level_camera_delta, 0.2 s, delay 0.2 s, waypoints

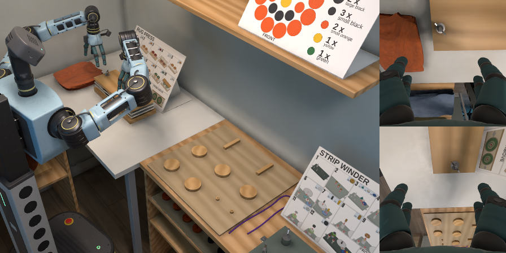R -237 1048 1595, 6 100 -7, 80 0 60, 112, tips 19 -65 131, 19 66 131, -19 66 131, -19 -66 131. L -452 1049 1837, -6 100 -5, 60 0 -80, 112, tips 18 66 131, 19 -66 131, -19 -66 131, -19 66 131. Base. Camera 1257, 1 63 78, 100 -1 0

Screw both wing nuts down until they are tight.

R499498498499502501500t500500500i500501500m500501500r500500500 L499498498499501500499t500500500i500499500m500500500r500500500 B500500500
